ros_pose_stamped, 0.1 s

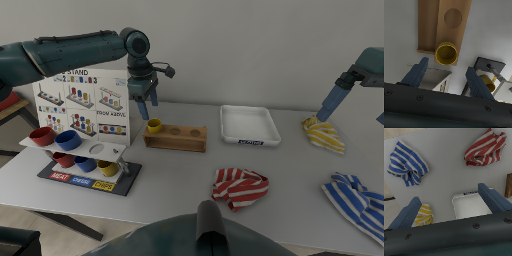R 375 -300 295, 0 0 -100, 0 100 0, 110. L 516 197 177, 0 0 -100, -100 9 0, 73. Base. Head 6 43. Camera 112 8 478, 73 7 -68, 10 -100 0
right_pose: {position: {x: 0.3753, y: -0.3000, z: 0.2948}, orientation: {x: 0.000, y: 1.000, z: 0.000, w: 0.000}}
right_gripper: {position: 0.1100}
left_pose: {position: {x: 0.5158, y: 0.1967, z: 0.1766}, orientation: {x: -0.675, y: 0.737, z: 0.000, w: 0.000}}
left_gripper: {position: 0.0728}
base: {forward: 0.0000, left: 0.0000, turn_left: 0.000}
head: {pan: 0.098, tilt: 0.750}

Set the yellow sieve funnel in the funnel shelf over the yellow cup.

right_pose: {position: {x: 0.3753, y: -0.3001, z: 0.2948}, orientation: {x: 0.000, y: 1.000, z: 0.000, w: 0.000}}
left_pose: {position: {x: 0.5175, y: 0.1945, z: 0.1691}, orientation: {x: -0.675, y: 0.737, z: -0.001, w: 0.001}}
base: {forward: -0.0001, left: 0.0000, turn_left: 0.000}
